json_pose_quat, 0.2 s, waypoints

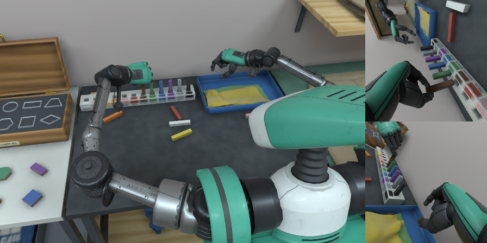R 724 29 904, 31 36 -88, 56 68 48, 17, tips 15 24 124, 15 69 126, 6 43 74, -10 40 66, -21 39 59. L 715 330 918, 79 -1 -61, 1 100 0, 3, tips 16 -33 124, 16 -58 126, 7 -45 65, -10 -42 58, -22 -41 52. Base. Camera -183 343 1593, 69 -13 -72, -18 -98 1
{"right": {"position": [0.724, 0.029, 0.904], "rotation": [0.087, 0.327, 0.912, 0.229], "gripper": 0.017, "thumb": [0.015, 0.024, 0.124], "index": [0.015, 0.069, 0.126], "middle": [0.006, 0.043, 0.074], "ring": [-0.010, 0.040, 0.066], "little": [-0.021, 0.039, 0.059]}, "left": {"position": [0.715, 0.330, 0.918], "rotation": [0.441, 0.007, 0.897, -0.001], "gripper": 0.003, "thumb": [0.016, -0.033, 0.124], "index": [0.016, -0.058, 0.126], "middle": [0.007, -0.045, 0.065], "ring": [-0.010, -0.042, 0.058], "little": [-0.022, -0.041, 0.052]}, "base": [0.000, 0.000, 0.000]}

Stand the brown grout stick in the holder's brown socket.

{"right": {"thumb": [0.015, 0.025, 0.124], "middle": [0.006, 0.043, 0.075], "ring": [-0.009, 0.040, 0.066]}, "left": {"position": [0.715, 0.330, 0.917], "rotation": [0.441, 0.011, 0.897, -0.003], "gripper": 0.000, "thumb": [0.017, -0.041, 0.122], "index": [0.017, -0.050, 0.123], "ring": [-0.011, -0.042, 0.057], "little": [-0.021, -0.041, 0.052]}}
